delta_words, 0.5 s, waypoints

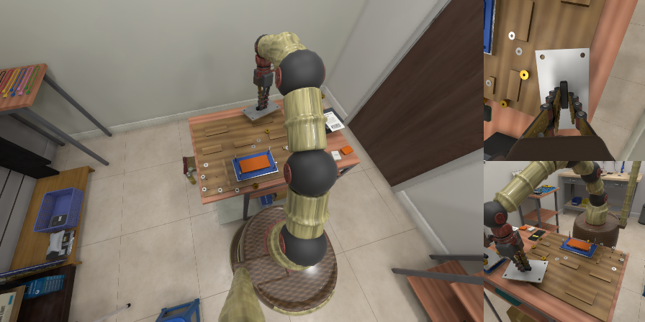R 110 682 708, 5 98 -19, -54 18 82, 15. Camera 761, 0 88 47, 100 0 0

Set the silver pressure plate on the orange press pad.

R left 15 up 52 near 97 tipaway 3 cw 5 tipleft 1 close 7
